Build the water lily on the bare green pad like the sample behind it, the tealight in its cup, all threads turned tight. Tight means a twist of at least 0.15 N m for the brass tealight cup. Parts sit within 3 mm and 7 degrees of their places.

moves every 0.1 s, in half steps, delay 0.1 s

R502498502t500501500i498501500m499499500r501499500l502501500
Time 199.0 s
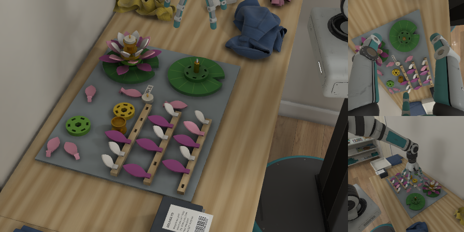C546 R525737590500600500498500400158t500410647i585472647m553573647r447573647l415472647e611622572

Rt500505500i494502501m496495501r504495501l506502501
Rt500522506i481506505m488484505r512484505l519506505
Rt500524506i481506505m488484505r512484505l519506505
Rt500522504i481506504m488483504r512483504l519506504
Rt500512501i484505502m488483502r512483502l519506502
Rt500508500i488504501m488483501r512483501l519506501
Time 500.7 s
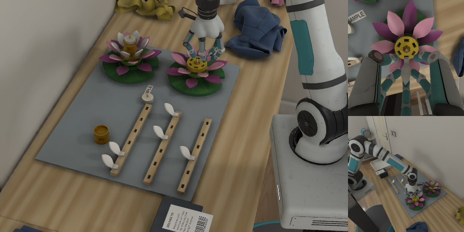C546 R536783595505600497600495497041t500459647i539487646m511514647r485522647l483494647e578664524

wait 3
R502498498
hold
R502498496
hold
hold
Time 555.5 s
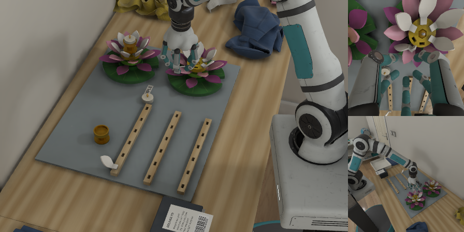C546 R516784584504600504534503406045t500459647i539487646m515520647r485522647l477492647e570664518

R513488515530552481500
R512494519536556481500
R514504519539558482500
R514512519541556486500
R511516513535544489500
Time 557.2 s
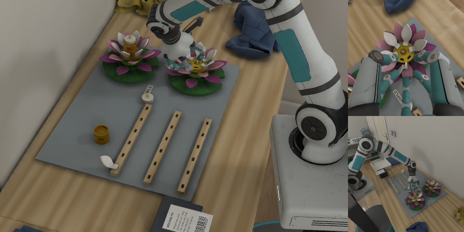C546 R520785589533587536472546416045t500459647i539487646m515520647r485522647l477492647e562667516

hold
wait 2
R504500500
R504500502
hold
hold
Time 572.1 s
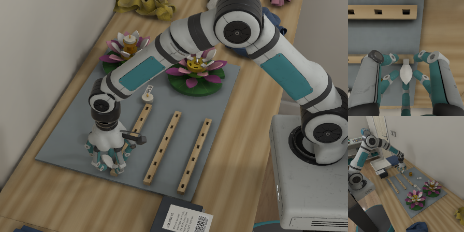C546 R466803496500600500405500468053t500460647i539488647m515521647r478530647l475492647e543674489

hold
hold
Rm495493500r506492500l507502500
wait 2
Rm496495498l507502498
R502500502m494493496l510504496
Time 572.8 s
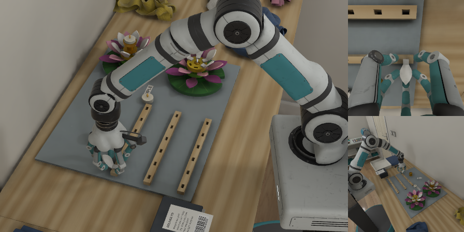C546 R466803496500600500405500468044t500460647i539488647m513517648r483523647l479493648e543674489

Rm492491495l513505495
Rm491489493l514507493
Rm489488492l515507492
Rm488489491l514508491
hold
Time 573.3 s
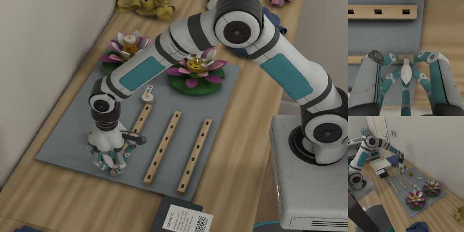C546 R466803497500600500405500468042t500460647i539488647m513515647r484522647l483493647e543674489

hold
R502486502
R502468502
R504444504
R509424511500498500500
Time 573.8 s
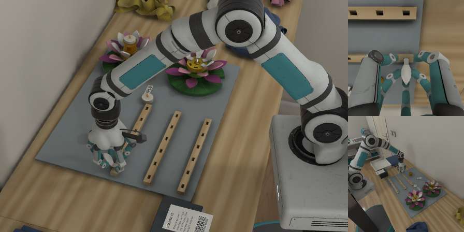C546 R466799497500600500405500467042t500460647i539488647m512514646r484522647l484494646e546671488

R521414536500494502500
R534420563500488502500
R548442588498484500500
R558466605498480500500
R563484613500478502500
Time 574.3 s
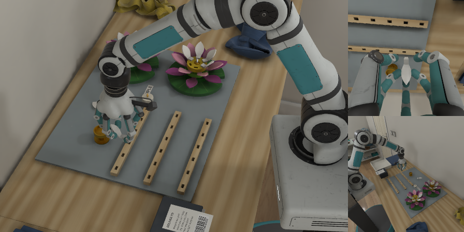C546 R475780512499600499409499458041t500460647i539488647m512514646r484522647l484494646e561662494

R563494613500478502500
R562498611500480500500
R562500611502480500500
R563500613502478502500
R563498613502478502500
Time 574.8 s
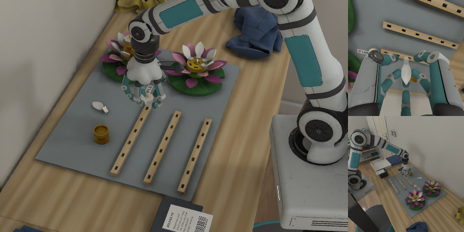C546 R492779543497600499420497440041t500460647i539488647m512514646r484522647l484494646e568660504

R562498611502478502500
R562498611500478502500
R562498611500478502500
R562500611502480502500
R560500609502480502500
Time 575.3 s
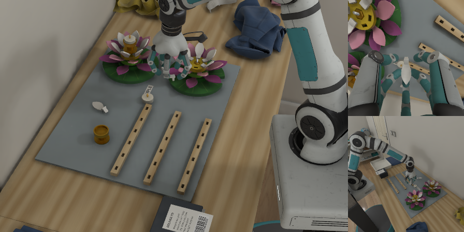C546 R509779574495600497434495425041t500460647i539488647m512514646r484522647l484494646e573662515

R558500603502480502500
R548512584502484500500
R536522559502488500500
R519526530
R507520509502498500500
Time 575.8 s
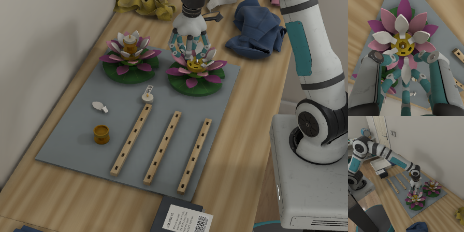C546 R521782596494600497445494416041t500460647i539488647m512514646r484522647l484494646e574667526

R502510500
hold
hold
hold
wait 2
R500498496
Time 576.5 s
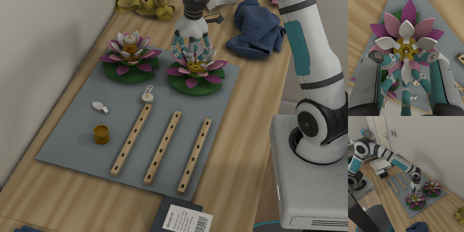C546 R522785597495600498446495416041t500460647i539488647m512514646r484522647l484494646e573668527

hold
hold
hold
R500502498
R496506498
R494508499
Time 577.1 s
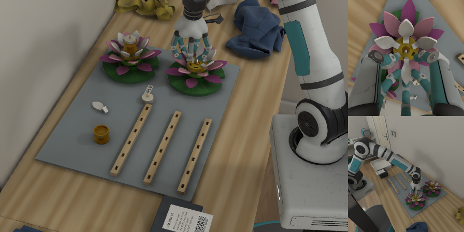C546 R521786597495600498446495416041t500460647i539488647m512514646r484522647l484494646e573668527

R496508496
R498506496
R500504498
hold
hold
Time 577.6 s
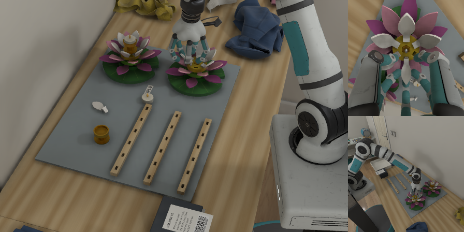C546 R520788597495600498446495416041t500460647i539488647m512514646r484522647l484494646e572669528

hold
R502502498
R502508498
R502508498
R502506498
R502504498
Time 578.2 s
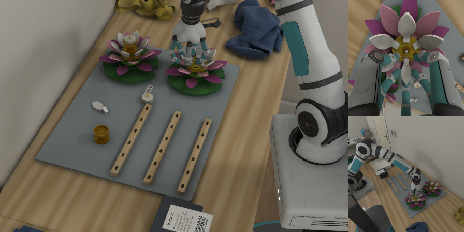C546 R520789597495600498446495416041t500460647i539488647m512514646r484522647l484494646e571670529

hold
R502500500
hold
hold
hold
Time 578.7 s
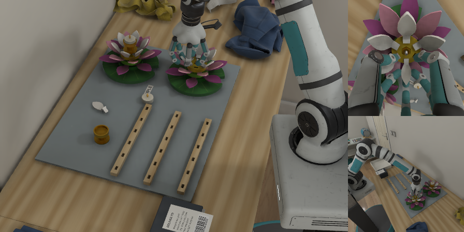C546 R520790597495600498446495416041t500460647i539488647m512514646r484522647l484494646e571670529

Rm505507500r495508500l492497500
hold
Rm505507499l492497499
Rm505507500l492498500
Rm501503501r499501500l496500501
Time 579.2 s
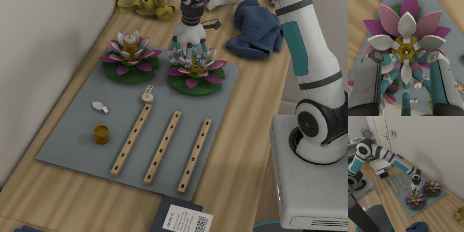C546 R520790597495600498446495416052t500460647i539488647m516520645r479529647l477491645e571670529

Rm499501501l499501501
Rm498499501
hold
Rm499499500
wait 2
R502486498
R500470496
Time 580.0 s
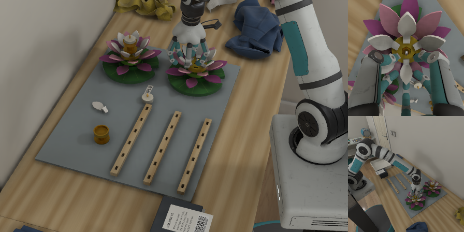C546 R520790597495600498446495416053t500459647i539488647m516522647r479530647l475492646e571670529

R489450489500506500500
R472440478500516500500
R442450461500530498500
R417470445500540496500
R402488435498548496500
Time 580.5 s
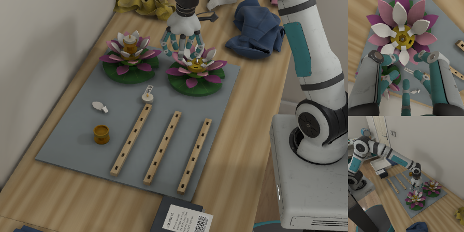C546 R511778591495600499433496426053t500459647i539488647m516522647r479530647l475492646e569667522

R395498431498552498500
R393508431500552498500
R395524431500554498500
R395548431500554498500
R395570431500552498500
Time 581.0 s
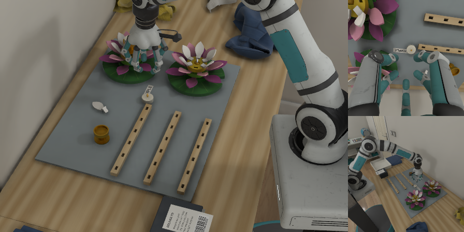C546 R484780574498600500408498462053t500459647i539488647m516522647r479530647l475492646e557671518

R400582435500550500500
R408580440500548500500
R432558454500536502500
R457536470500524502500
R481514488500512502500
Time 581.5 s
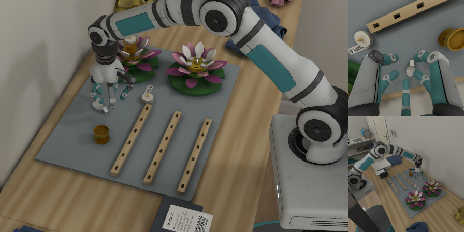C546 R457801557500600501400500507053t500459647i539488647m516522647r479530647l475492646e537690516

hold
hold
hold
hold
hold
hold
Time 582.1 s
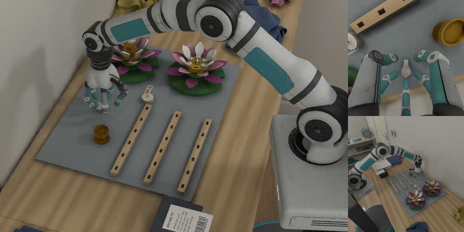C546 R456802556500600501400500510053t500459647i539488647m516522647r479530647l475492646e537691516

hold
R502498502
hold
R502498500
hold
Rt500504500i496501500m496495500r491511501l506502500
Rr488516502
Rr489516502
Rr489516501
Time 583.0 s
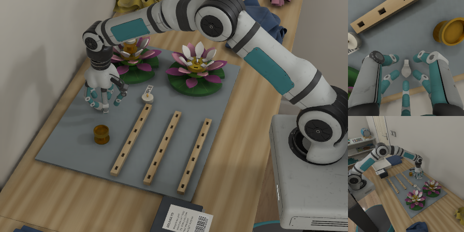C546 R456802556500600500400500510056t500462647i536488647m514519647r473537648l478493647e537691516

Rr489516499
Rr490514499
Rr492510499
Rr494507499
Rr495506499
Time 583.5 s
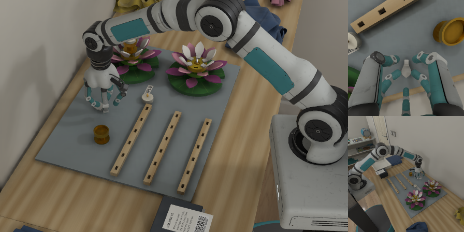C546 R456802556500600500400500510072t500463647i535489647m512517647r456560648l481494646e537691516

Rr496505499
Rr497505500
Rr497504500
Rr497504500
Rr497505499
Rr497504499
Rr498503499
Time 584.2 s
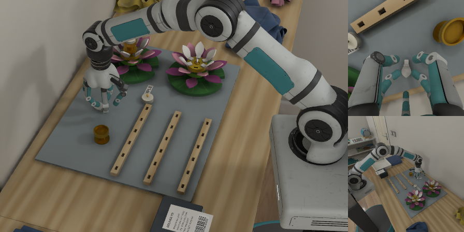C546 R456802556500600500400500510081t500463647i535489647m512517647r449571647l481494646e537691516

hold
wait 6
R502510498500502500500
R504522496
R504526496
R502522498
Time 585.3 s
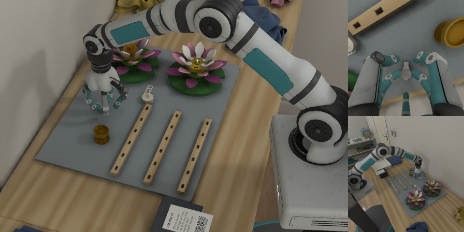C546 R456805556500600500401500511082t500463647i535489647m512517647r447573647l481494646e536692516

R500516500
R500512500
R502506500
R502502500
hold
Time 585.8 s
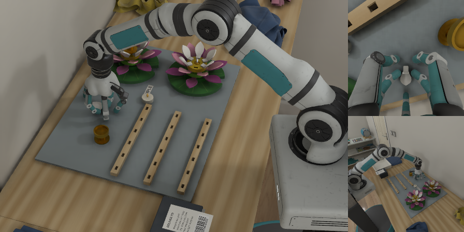C546 R456809556500600500401500511082t500463647i535489647m512517647r447573647l481494646e535694517

hold
hold
Rm496495500l506502500
hold
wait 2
Rm499498500
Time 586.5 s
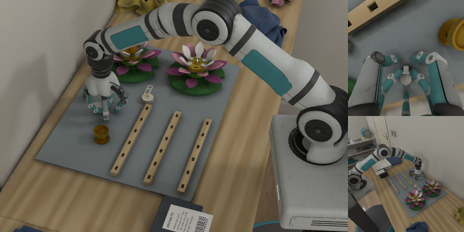C546 R456809556500600500401500511079t500463647i535489647m509513647r447573647l485495647e535694517

Rm498497499l503501500
Rm498496499
Rm497496498l504502499
Rl505502498
Rm496497497l505503497
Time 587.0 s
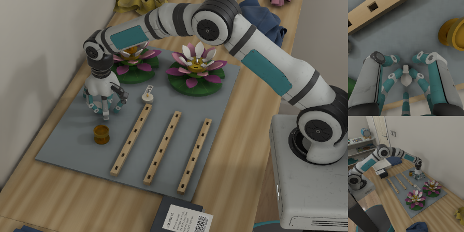C546 R456809556500600500401500511078t500463647i535489647m509511647r447573647l487495647e535694517

hold
hold
R504486496
R507470487498496498500
R514446461497486494500
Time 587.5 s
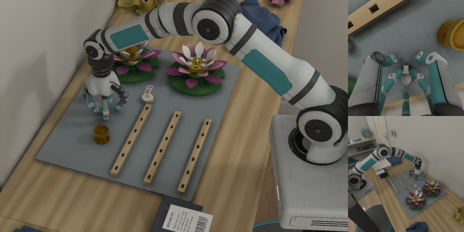C546 R456806554500600500400500510078t500463647i535489647m509511647r447573647l487495647e535692516

R524432434497476490500
R534436407495466486500
R540454392491458485500
R537476396491460487500
R530492413491468489500
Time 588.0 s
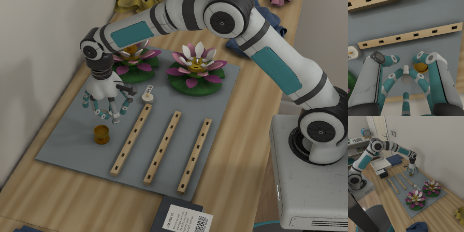C546 R465793530512599497403511478078t500463647i535489647m509511646r447573647l487495647e541679504

R521498444493480491500
R512498475495490494500
R505498493498496498500
hold
hold
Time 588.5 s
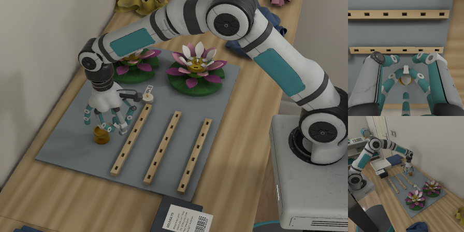C546 R468793522517598495406514468078t500463647i535489647m509511646r447573647l488495647e541678501

R502528502
R502554504
R502550504500498500500
R502530502
R502518500500500502500
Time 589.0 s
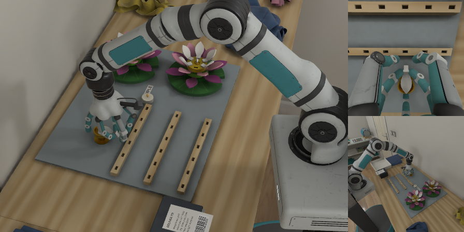C546 R468803523517598495407514467078t500463647i535489647m509511646r447573647l488496647e538682502

R502514500
R502508502
R502504502
hold
R502498500
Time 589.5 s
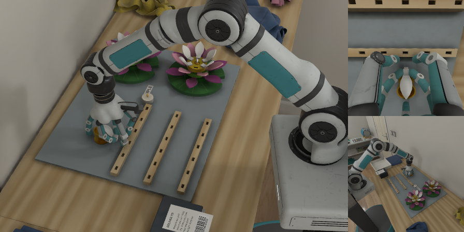C546 R468805523516599495407514467078t500463647i535489647m509511646r447573647l488496647e537683502

R502488500
R502474500
R504460496500500504500
R509456489503500508500
R519470470508500523500
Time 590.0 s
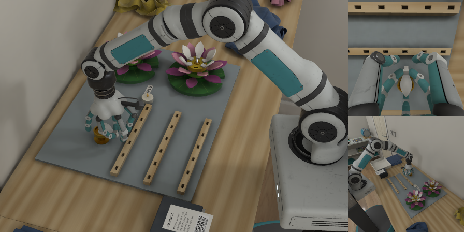C546 R469798522513599496406511467078t500463647i535489647m509511646r447573647l488496647e541678501

R532486451514500539500
R539504440514502547500
R539522440515502549500
R530530455511500537500
R516526476504500520500
